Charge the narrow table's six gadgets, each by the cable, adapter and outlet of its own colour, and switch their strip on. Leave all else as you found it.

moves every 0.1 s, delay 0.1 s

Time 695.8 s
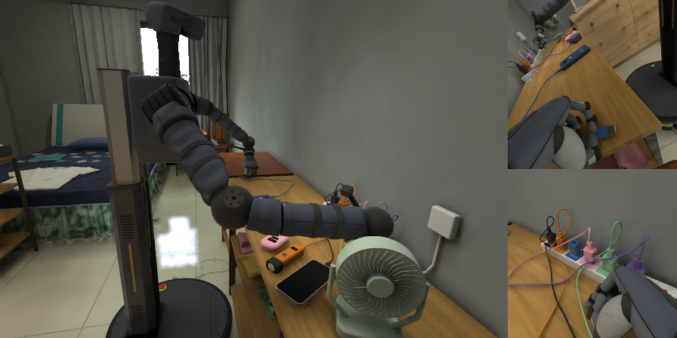C516 R573600417468579553585500553000t521544580i517548625m506543575r490540566l479535561e490556376 L494610585490599495475503597000t518462606i524449607m507456564r490459558l479459552e434516617

L500487500r500499499
L500482499t502493497i498506497m500499499
L500479500t502495498i498504498r500498499
L500483500t502496498m500500502r500499501l500500501
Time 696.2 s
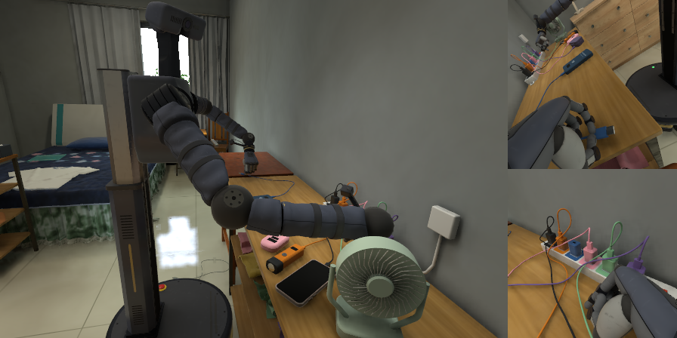C516 R573600417468579553585500553000t521544580i517548625m506543575r490540566l479535561e490556376 L494604584490599495475503597000t516461606i521448608m507455562r490458556l478459551e431515618

Ll500500502
L500498500t502495498
Ll501500500
hold
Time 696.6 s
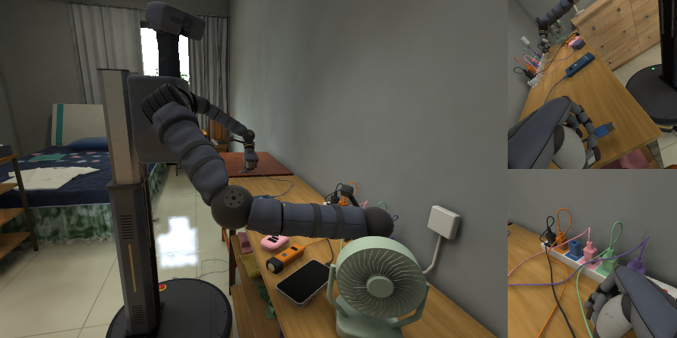C516 R573600417468579553585500553000t521544580i517548625m506543575r490540566l479535561e490556376 L494601584490599495475503597000t517462606i519448608m507455564r490458558l478459552e429514618

hold
Lt501494497i501505497m500500499r500499499l500500499
hold
hold
hold
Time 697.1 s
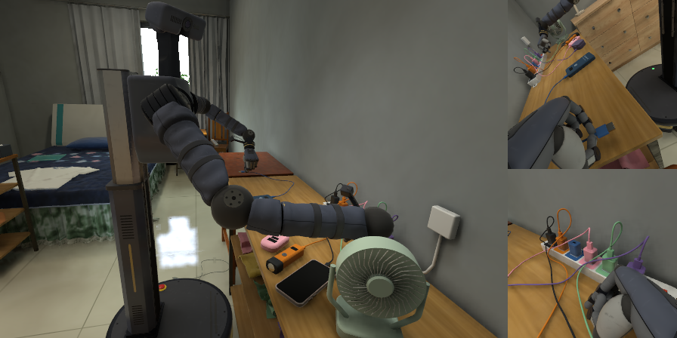C516 R573600417468579553585500553000t521544580i517548625m506543575r490540566l479535561e490556376 L494601584490599495475503597000t516462606i519448608m507455564r490457557l478458551e429514618

L506489488501499497500t502493496i502506496m500500499r500500499
L512477475502499494500
L516469466503500493500i501507496
L517467463504500492500
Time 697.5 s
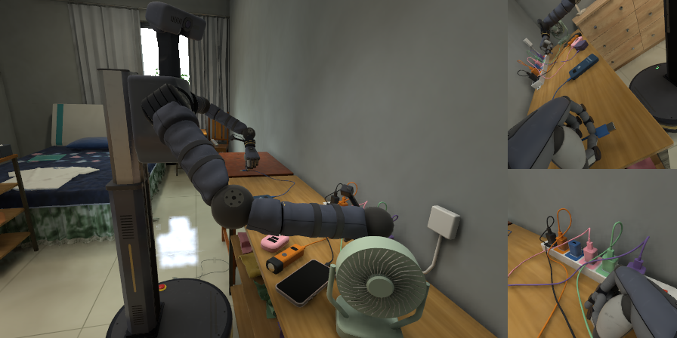C516 R573600417468579553585500553000t521544580i517548625m506543575r490540566l479535561e490556376 L497596580494600496475502597000t517462606i521448608m507455563r490457556l478459551e428513618

L519465462504499491500
Re500500499 L519466461503499491500e511492499
L519469460503500491500
L520471459503500490500
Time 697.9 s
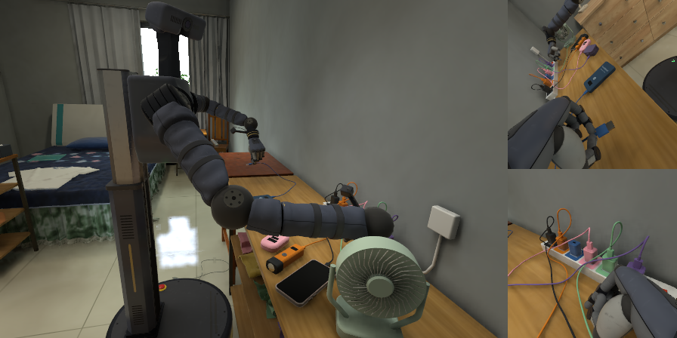C516 R573600417468579553585500553000t521544580i517548625m506543575r490540566l479535561e490556376 L505582564507600502474500597000t517462606i519448608m507455563r490457556l478459551e430510618

L520475457503499489500
L521478455502499488500t502492496i502507495
L522480454502500487500t502491496i502508495e535488492
L522482454502500487500t501490495i501509494e540485488
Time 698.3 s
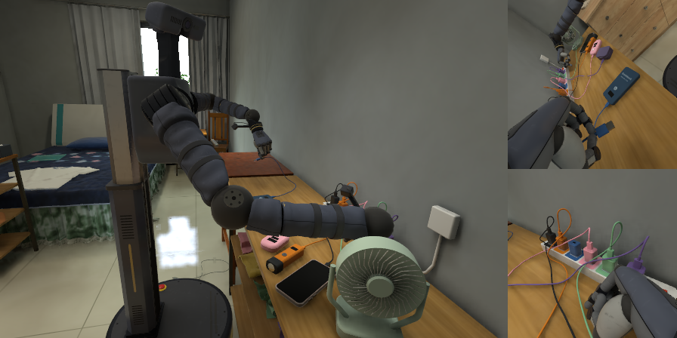C516 R573600417468579553585500553000t521544580i517548625m506543575r490540566l479535561e490557375 L516570543525597507473499596000t517462606i521448608m507455563r490457556l478459551e446506615

L522484454503500487500t501489494e543489484
L522485453503500486500t502488493i497509494e543494483
L522485454502500486500i500511493e543498479
L523486454502500486500e545501474
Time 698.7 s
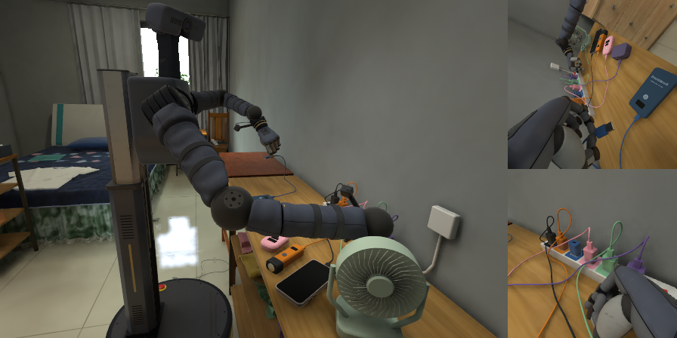C516 R573600417468579553585500553000t521544580i517548625m506543575r490540566l479535561e490557375 L525563526541591511474500597000t516461607i520448608m507455563r490457556l478459551e460503610

L524490455502500487500e545506469
L524493455502500487500e543509467
L525497455502500487500e541511464
L526499456502500488500
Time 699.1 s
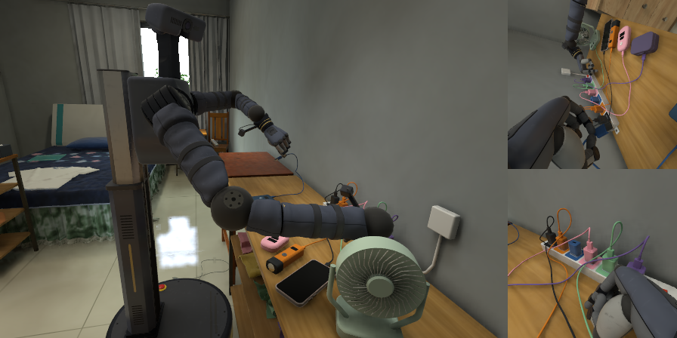C516 R573600417468579553585500553000t521544580i517548625m506543575r490540566l479535561e490556376 L538558504559579515474501597000t515461607i519448609m507455563r490457556l478459551e484505594

L526504457502500489500
L526506458502500489500
L526508459502500489500
L527509460502500489500e522517458
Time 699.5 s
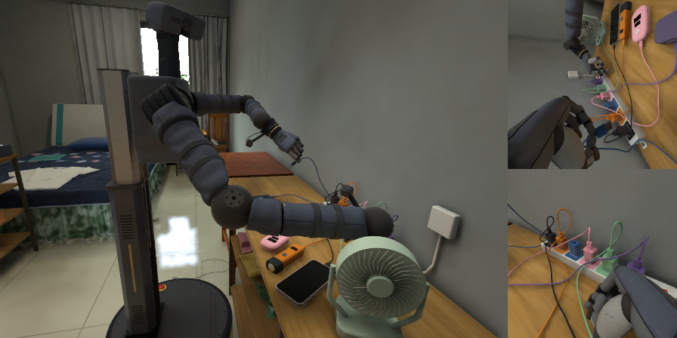C516 R573600417468579553585500553000t521544580i517548625m506543575r490540566l479535561e490556376 L549559485571569517475503597000t515461607i519448609m507455563r490457556l478459551e497512576

L527510460502500489500e519517456
L527510461502500489500e516515455
L527511463502500490500e512517457
L528512466502500491500
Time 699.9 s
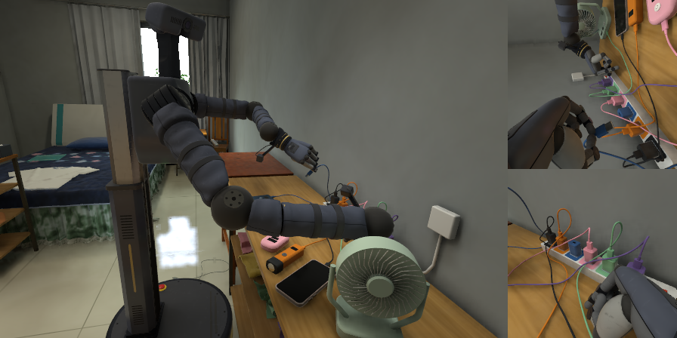C516 R573600417468579553585500553000t521544580i517548625m506543575r490540566l479535561e490557375 L560562470579558518475504597000t515461607i519448609m507455563r490457556l478459551e503517562

L528515474502500493500
L527517483502500494500
L526518491501500495500
L524518495501500496500
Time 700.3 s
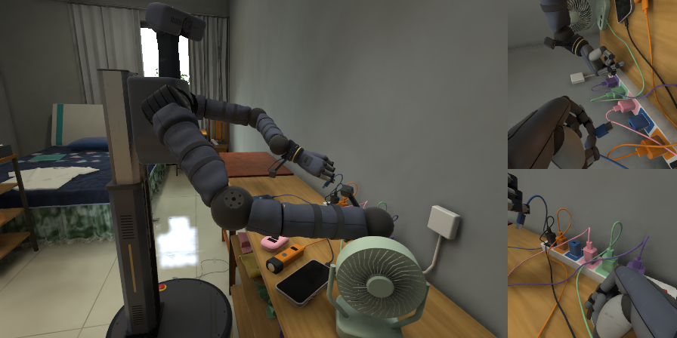C516 R573600417468579553585500553000t521544580i517548625m506543575r490540566l479535561e490557375 L572567457585549520475504597000t515461607i519448609m507455563r490457556l478459551e506524547

L523518497
L522517496501500498500
L521516497501500497500e495521486
L518514497e493524489
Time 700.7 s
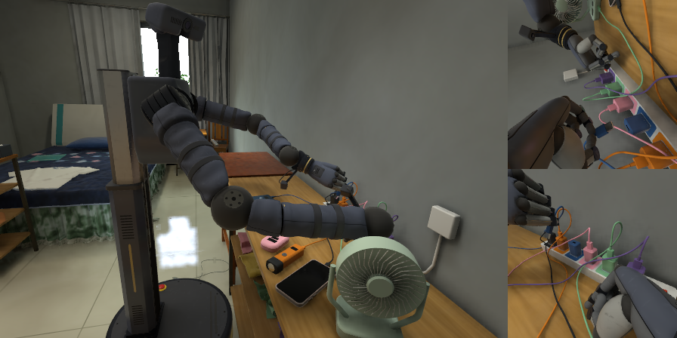C516 R573600417468579553585500553000t521544580i517548625m506543575r490540566l479535561e490557375 L583575455587544521475504597000t515461607i519448609m507455563r490457556l478459551e504533538

L510509499
L503503500t503489494i502510493
Lt503493496i501507495
Lt503494497i501506496
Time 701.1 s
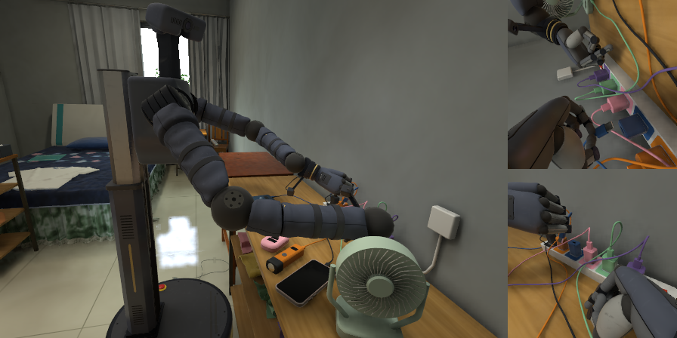C516 R573600417468579553585500553000t521544580i517548625m506543575r490540566l479535561e490557375 L587579454588543521475504597000t515461607i519448609m507455563r490457556l478459551e503537536

hold
hold
hold
L501498501
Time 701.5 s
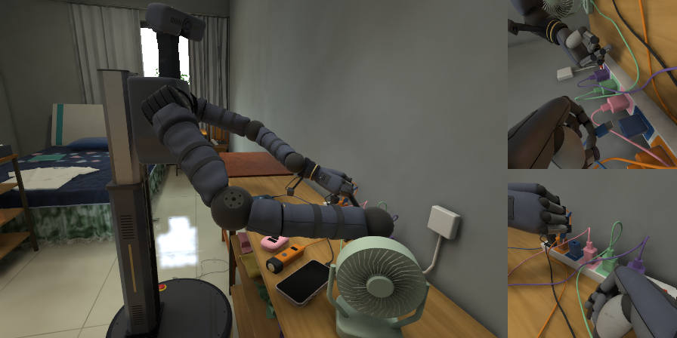C516 R573600417468579553585500553000t521544580i517548625m506543575r490540566l479535561e490557375 L587579454588543521475504597000t516461607i519448609m507455563r490457556l478459551e503537536

hold
L500499500
hold
hold
L501501500500500497500
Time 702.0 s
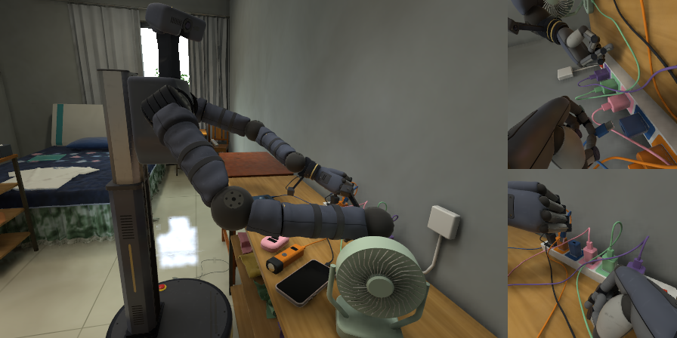C516 R573600417468579553585500553000t521544580i517548625m506543575r490540566l479535561e490557375 L587578454588543521475504597000t516461607i519448609m507455563r490457556l478459551e503536536

L503502501501499495500e495513497
L504502501501498495500
L504502501501498495500e494515495
L504502501501498494500e494513496
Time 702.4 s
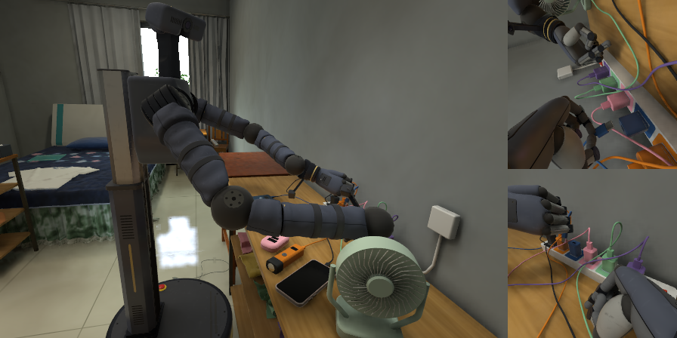C516 R573600417468579553585500553000t521544580i517548625m506543575r490540566l479535561e490557375 L588579455589538523474504596000t516461607i519448609m507455563r490457556l478459551e502540535

L504503501501498494500
L504502501501498494500
L504502501501498495500
L505504501501498496500
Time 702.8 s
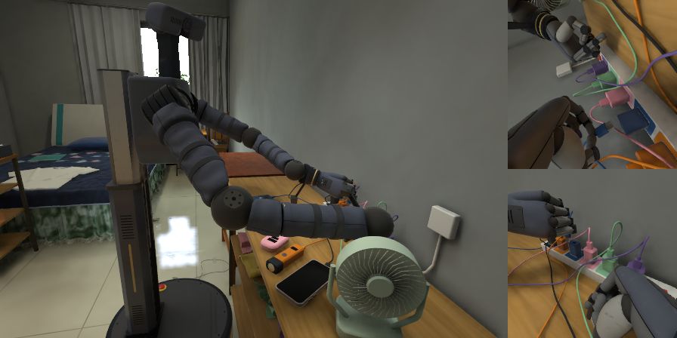C516 R573600417468579553585500553000t521544580i517548625m506543575r490540566l479535561e490557375 L590579455592531526471505596000t516461607i519448609m507455563r490457556l478459551e500545533

L506505501
L504504501
hold
hold
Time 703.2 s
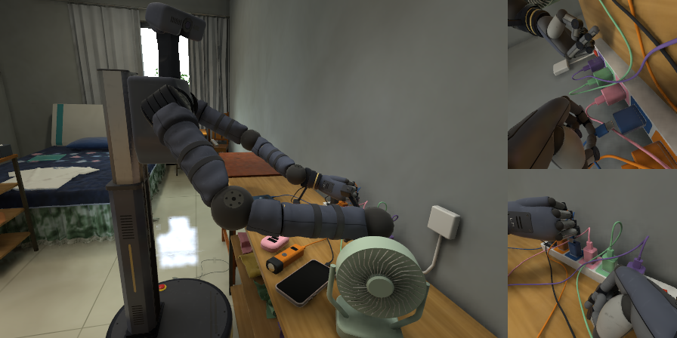C516 R573600417468579553585500553000t521544580i517548625m506543575r490540566l479535561e490557375 L592581456592527528470505595000t516461607i519448609m507455563r490457556l478459551e499546530

hold
L502501501501497500500
L505501503502495500500
L507501503501496500500
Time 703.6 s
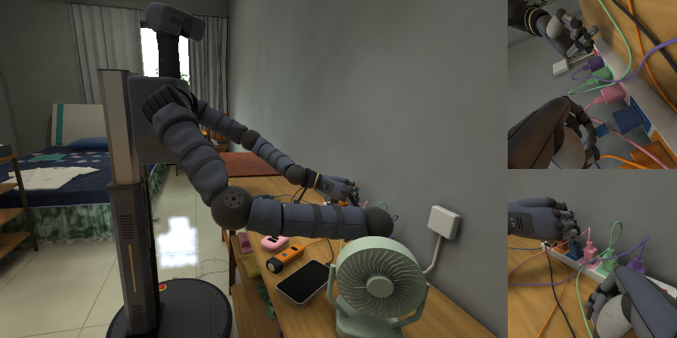C516 R573600417468579553585500553000t521544580i517548625m506543575r490540566l479535561e490557375 L593581456591527531467504594000t516461607i519448609m507455563r490457556l478459551e499546528

L507500504
L506500504
L506500503
L504500502
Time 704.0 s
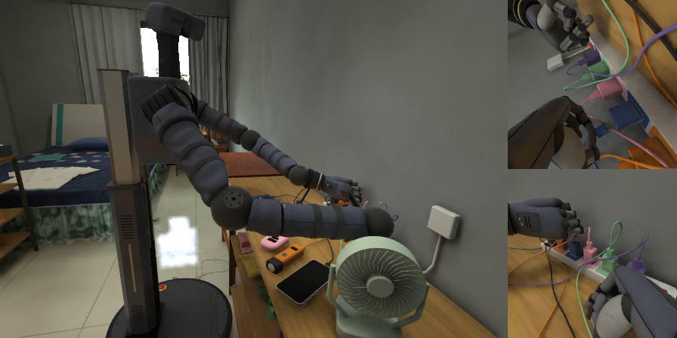C516 R573600417468579553585500553000t521544580i517548625m506543575r490540566l479535561e490557375 L595582458591527533465504594000t516461607i519448609m507455563r490457556l478459551e499546527

L501499500
L498499498
L495499497
L494500497
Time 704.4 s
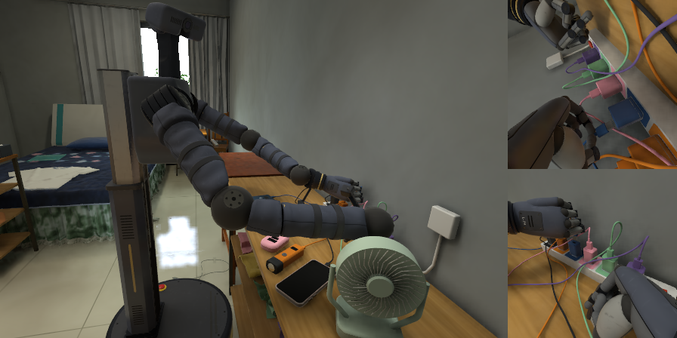C516 R573600417468579553585500553000t521544580i517548625m506543575r490540566l479535561e490557375 L596582458591527533465504594000t516461607i519448609m507455563r490457556l478459551e499546527

L495500497
L497500498
hold
hold
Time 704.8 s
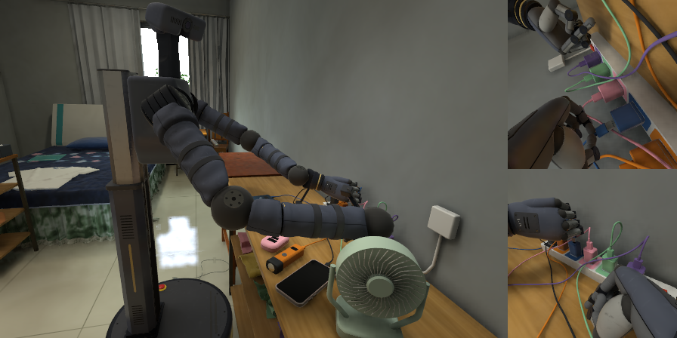C516 R573600417468579553585500553000t521544580i517548625m506543575r490540566l479535561e490557375 L594582456591527533465504594000t516461607i519448609m507455563r490457556l478459551e499546527

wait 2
L500501500
L499502500
L499502500
hold
L500501500
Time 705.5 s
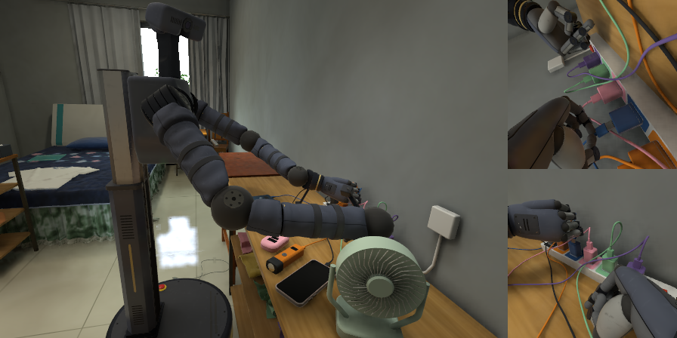C516 R573600417468579553585500553000t521544580i517548625m506543575r490540566l479535561e490557375 L594582456591527533465504594000t516461607i519448609m507455563r490457556l478459551e498547527

L500502500
hold
L499502500
Lt503492496i502507495
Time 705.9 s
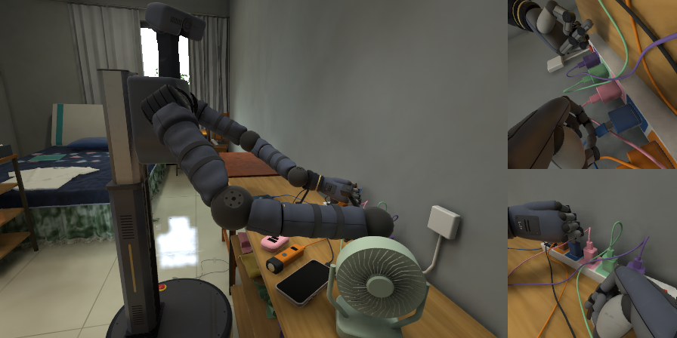C516 R573600417468579553585499553000t521544580i517548625m506543575r490540566l479535561e490557375 L594583456591526533465504594000t516461607i519448609m507455563r490457556l478459551e498547527

Lt503491495i502509494
L500503501t503490495
L500503501t503489494i501511493
Lt504488493i502512492
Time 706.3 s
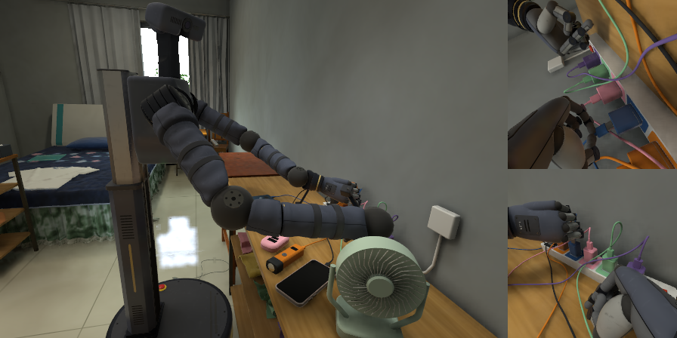C516 R573600417468579553585499553000t521544580i517548625m506543575r490540566l479535561e490557375 L594583456591526533465504594000t515461607i520448609m507455563r490457556l478459551e498547527

hold
L499500500
L500499500
L501497501
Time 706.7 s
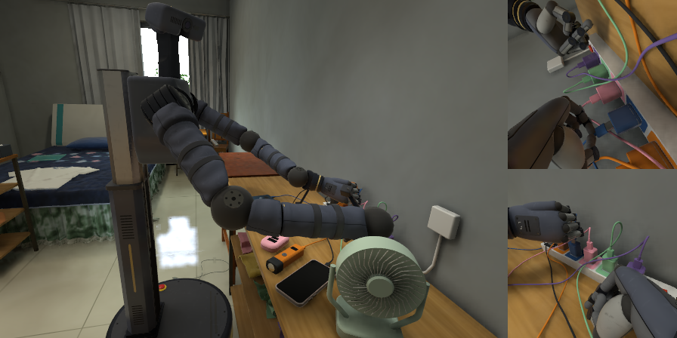C516 R573600417468579553585499553000t521544580i517548625m506543575r490540566l479535561e490557375 L594583456591527533465504594000t515461607i519448609m507455563r490457556l478459551e498547527

L501496501t503491495i502509494
L501497500t503494497i501506496
L501499500
L500500500
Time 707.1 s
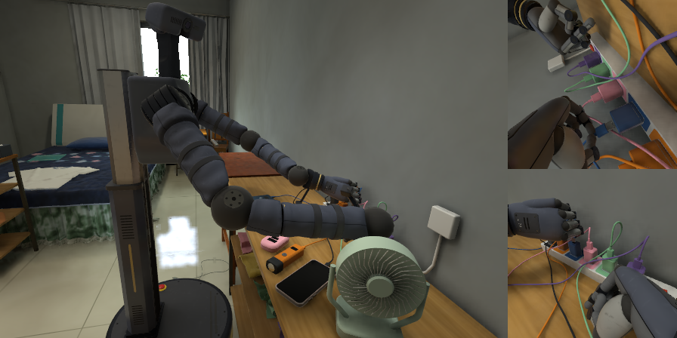C516 R573600417468579553585500553000t521544580i517548625m506543575r490540566l479535561e490557375 L594582456591527533465504594000t515461607i519448609m507455563r490457556l478459551e499546527

L500501500
hold
hold
hold
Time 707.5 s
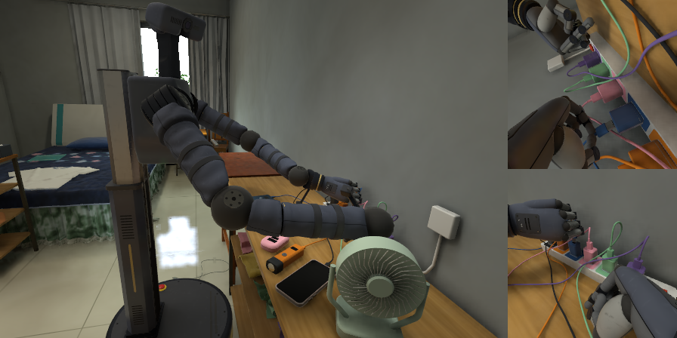C516 R573600417468579553585500553000t521544580i517548625m506543575r490540566l479535561e490557375 L595582456591527533465504594000t516461607i519448609m507455563r490457556l478459551e499547527

L499499500500502500500
L499499500500504500500
L500500501500505500500
L500501501500504500500
L500501501500502500500
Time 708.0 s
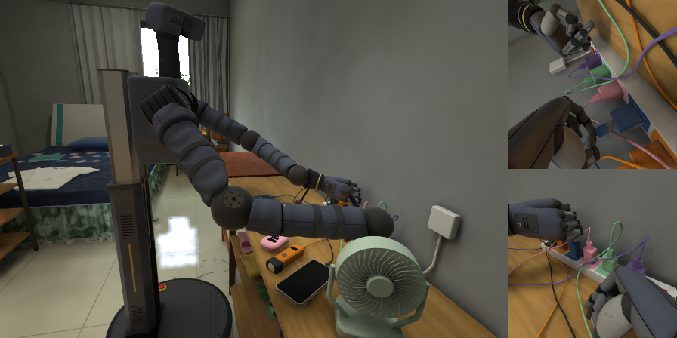C516 R573600417468579553585500553000t521544580i517548625m506543575r490540566l479535561e490557375 L594582456592527529469504595000t516461607i519448609m507455563r490457556l478459551e499546529

hold
L499501500
L499502500
hold
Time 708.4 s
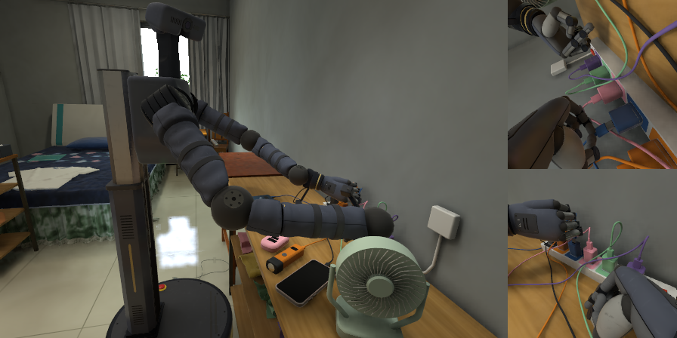C516 R573600417468579553585500553000t521544580i517548625m506543575r490540566l479535561e490557375 L594582456593526527471504596000t516461607i519448609m507455563r490457556l478459551e499547530

L500503500i501507496
Lt503492496i502508495
L499504500t503491495i502509494
Lt503490494i502510493
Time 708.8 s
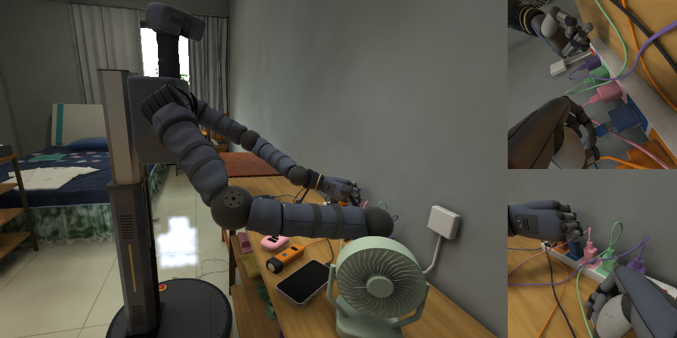C516 R573600417468579553585499553000t521544580i517548625m506543575r490540566l479535561e490557375 L594582456593526527471504596000t516461607i519448609m507455563r490457556l478459551e499547529

Lt503489494i500511493
Lt504488493i502512492
Lt504488493
hold
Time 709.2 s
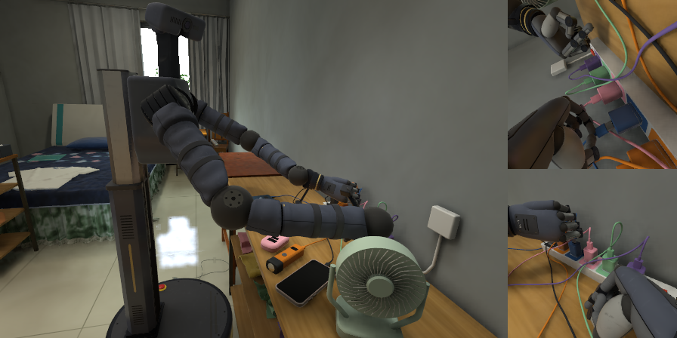C516 R572600417468579553585499553000t521544580i517548625m506543575r490540566l479535561e490557375 L594582456593526527471504596000t515461607i520448609m507455563r490457556l478459551e499547529

L500502500
L500501500
L500500500
L500500500
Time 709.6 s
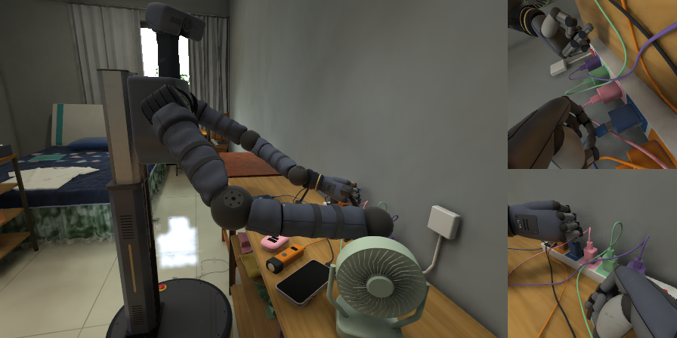C516 R572600417468579553585499553000t521544580i517548625m506543575r490540566l479535561e490557375 L594582456593527527471504596000t515461607i519448609m507455563r490457556l478459551e499547529

hold
Lt503491495i502509494
L500502500t503494497i501506496
hold
L500503500i501507496
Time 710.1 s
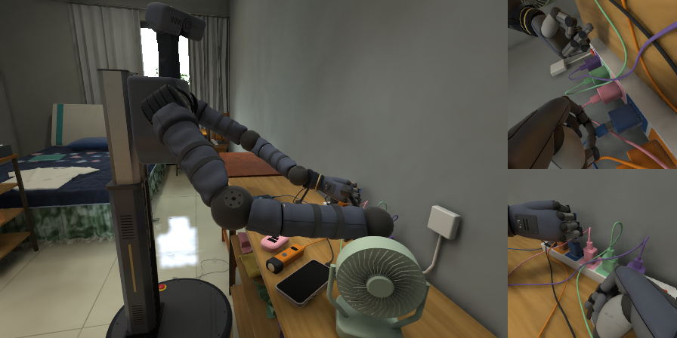C516 R573600417468579553585499553000t521544580i517548625m506543575r490540566l479535561e490557375 L594582456593526527471504596000t515461607i519448609m507455563r490457556l478459551e499547529

Lt503492496i502508495
L499504500t503491495i502509494
Lt503490494i502510493
L500505500t503489494i500511493
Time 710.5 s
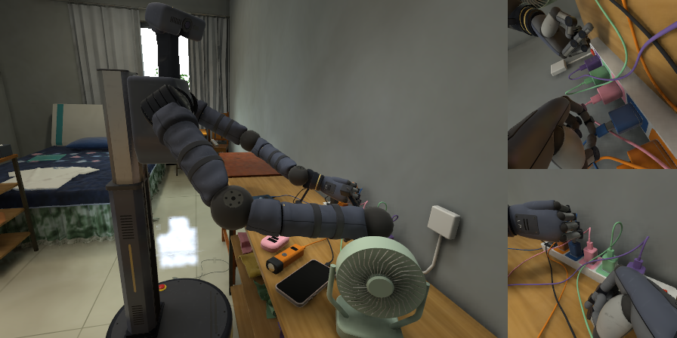C516 R572600417468579553585499553000t521544580i517548625m506543575r490540566l479535561e490557375 L594582456593526527471504596000t515461607i520448609m507455563r490457556l478459551e499547529

Lt504488493i502512492
hold
hold
L499502500
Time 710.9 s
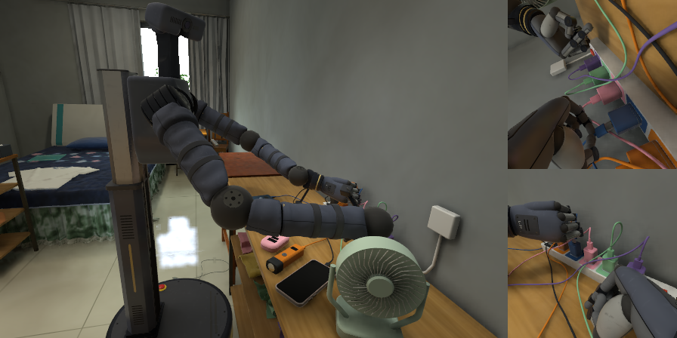C516 R572600417468579553585499553000t521544580i517548625m506543575r490540566l479535561e490557375 L594583456593527527471504596000t515461607i519448609m507455563r490457556l478459551e499547529

L499499500
L500498500500503500500e503495505
L500498500500505500500
L500498501500506500500t503491495i502509494
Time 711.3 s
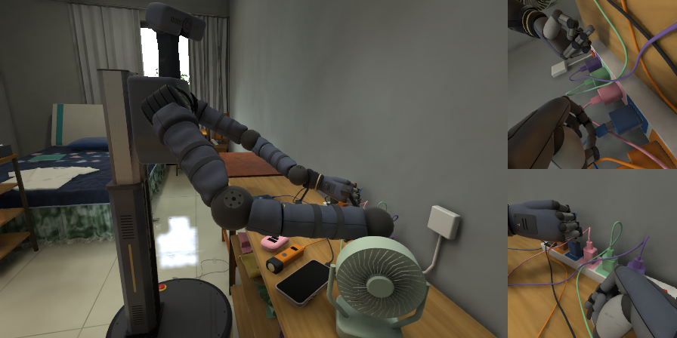C516 R573600417468579553585500553000t521544580i517548625m506543575r490540566l479535561e490557375 L594582456593527523475504597000t515461607i519448609m507455563r490457556l478459551e499545531

L499499501500505500500t503494497i501506496
L500500500500503500500
hold
hold
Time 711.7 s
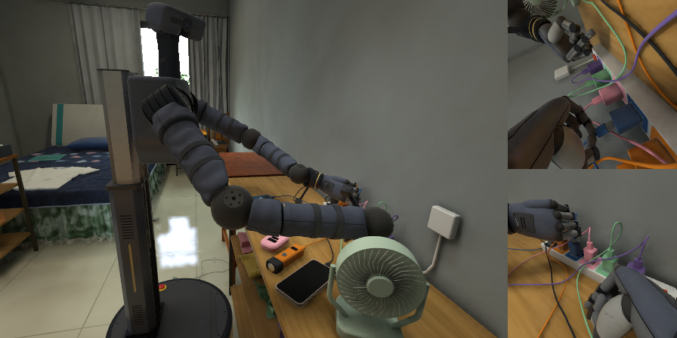C516 R573600417468579553585500553000t521544580i517548625m506543575r490540566l479535561e490557375 L594582456594527519479504598000t516461607i519448609m507455563r490457556l478459551e500545533

hold
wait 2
L499499501
hold
L500500501
